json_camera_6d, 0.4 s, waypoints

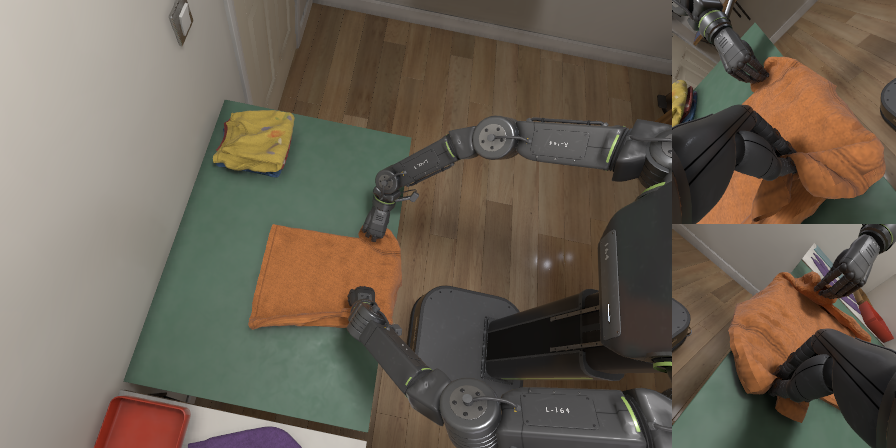R 121 32 1218, -6 36 93, -28 89 -36, 0, tips 13 31 106, 18 42 106, 6 42 106, -10 38 102, -23 40 92. L 75 224 1100, -8 49 87, -10 86 -50, 0, tips 11 -30 106, 18 -41 105, 2 -40 106, -11 -38 102, -24 -40 91. Base. Camera 1155, 7 -36 -93
{"right": {"position": [0.121, 0.032, 1.218], "rotation": [0.957, 0.287, -0.044, -0.283, 0.889, -0.361], "gripper": 0.000, "thumb": [0.013, 0.031, 0.106], "index": [0.018, 0.042, 0.106], "middle": [0.006, 0.042, 0.106], "ring": [-0.010, 0.038, 0.102], "little": [-0.023, 0.040, 0.092]}, "left": {"position": [0.075, 0.224, 1.100], "rotation": [0.992, 0.125, 0.021, -0.098, 0.861, -0.499], "gripper": 0.000, "thumb": [0.011, -0.030, 0.106], "index": [0.018, -0.041, 0.105], "middle": [0.002, -0.040, 0.106], "ring": [-0.011, -0.038, 0.102], "little": [-0.024, -0.040, 0.091]}, "base": [0.000, 0.000, 0.000]}

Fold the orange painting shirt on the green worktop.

{"right": {"position": [0.122, 0.033, 1.219], "rotation": [0.957, 0.287, -0.044, -0.283, 0.889, -0.360], "gripper": 0.000, "thumb": [0.016, 0.059, 0.093], "index": [0.016, 0.027, 0.099], "middle": [0.004, 0.033, 0.101], "ring": [-0.010, 0.039, 0.102], "little": [-0.023, 0.040, 0.092]}, "left": {"position": [0.076, 0.215, 1.112], "rotation": [0.992, 0.126, 0.024, -0.096, 0.852, -0.515], "gripper": 0.000, "thumb": [0.015, -0.057, 0.094], "index": [0.016, -0.026, 0.098], "middle": [0.004, -0.032, 0.102], "ring": [-0.011, -0.038, 0.102], "little": [-0.024, -0.040, 0.091]}, "base": [0.000, 0.000, 0.000]}
